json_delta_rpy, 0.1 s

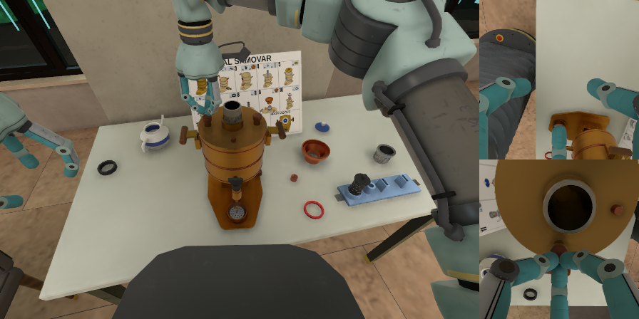R 534 70 280, 0 0 -100, -95 32 0, 2, tips 0 -9 145, 8 5 145, -7 4 145. L 315 308 310, 0 0 -100, 70 72 0, 68, tips 0 42 146, 36 -21 146, -36 -21 147. Base. Camera 105 0 571, 67 -1 -74, -2 -100 0

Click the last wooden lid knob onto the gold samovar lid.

{"right": {"position": {"x": 0.2, "y": 0.6, "z": -0.4}, "grip": 0.00, "thumb": {"thumb_x": 0.0, "thumb_y": -2.7, "thumb_z": 1.9}, "index": {"index_x": 3.2, "index_y": 1.8, "index_z": 3.4}, "middle": {"middle_x": -3.9, "middle_y": 2.2, "middle_z": 3.1}}}
